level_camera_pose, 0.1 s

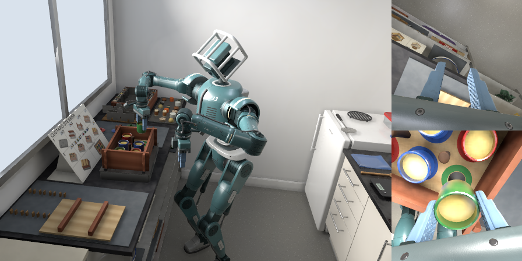R -254 834 1717, -1 100 0, -59 -1 80, 56. L -11 751 1221, 0 100 0, 20 0 -98, 34. Base. Camera 1838, 3 44 90, 100 -6 0
R437709679499600500441499580056 L497688555500600500520500402034 B500500500

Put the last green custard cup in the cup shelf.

R437717679499600500441500580046
